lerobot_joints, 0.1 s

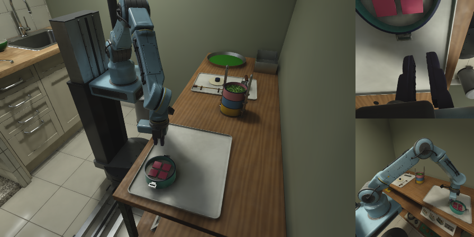R joints 40 50 -8 87 -5 52 15, 474 -414 116, 0 0 -100, -99 -16 0, 14. Torso joints 589. Camera 724 -915 659, -27 74 -61, 94 34 0
{"j1.pos": 40.3, "j2.pos": 49.7, "j3.pos": -7.7, "j4.pos": 86.6, "j5.pos": -5.0, "j6.pos": 51.7, "j7.pos": 15.5, "grip.pos": 19, "t1.pos": 589.2}

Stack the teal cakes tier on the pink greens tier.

{"j1.pos": 44.2, "j2.pos": 53.1, "j3.pos": -8.7, "j4.pos": 81.8, "j5.pos": -4.3, "j6.pos": 53.6, "j7.pos": 14.8, "grip.pos": 19, "t1.pos": 589.2}
